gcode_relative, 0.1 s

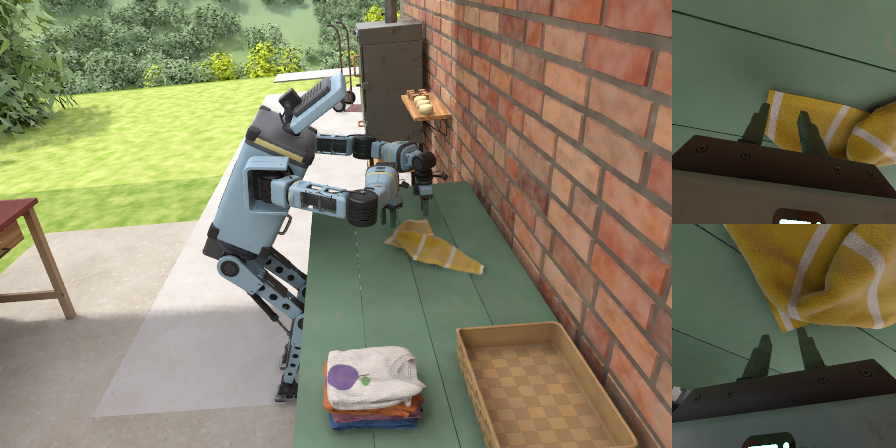R 461 -125 861, 0 0 -100, 68 -73 0, 36. L 619 1 840, 1 1 -100, 0 -100 -1, 40. Base. Camera 332 -1804 1717, -4 89 -45, 100 0 -9

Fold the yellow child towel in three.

T1 G91 G1 X-1.1 Y-3.0 Z-1.6 A0.0 B0.0 C0.5 S36.3
T2 G91 G1 X0.6 Y-0.2 Z-0.7
